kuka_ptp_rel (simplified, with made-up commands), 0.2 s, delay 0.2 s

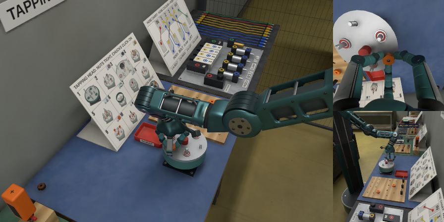R joints -45 44 44 -32 -113 -54, 455 298 98, 1 0 -100, -6 100 0, 26, tips 0 -22 152, 19 11 152, -17 10 153. Torso joints 827. Base. Camera -139 527 846, 69 -25 -68, -34 -94 -1

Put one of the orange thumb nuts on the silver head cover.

PTP_REL {A1 -0.47, A2 -6.52, A3 12.05, A4 -1.21, A5 10.35, A6 -21.36}
GRIP(31.4)
SET_thumb({thumb_x 0.0, thumb_y -0.9, thumb_z 0.2})
SET_index({index_x 2.0, index_y 0.6, index_z 0.1})
SET_middle({middle_x -2.3, middle_y 0.7, middle_z 0.2})
